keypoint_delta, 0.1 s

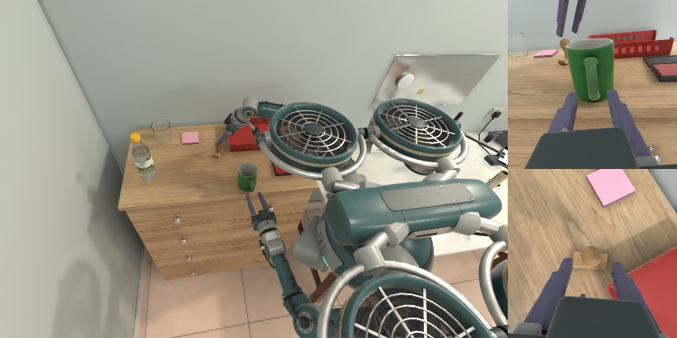R -77 749 814, -46 87 19, 38 0 92, 48. L 62 801 557, -28 14 95, 96 1 28, 36. Camera 1800, 6 75 66, 100 -8 0

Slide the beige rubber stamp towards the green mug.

R495510501499500501500500501 L499501508499500501499500501
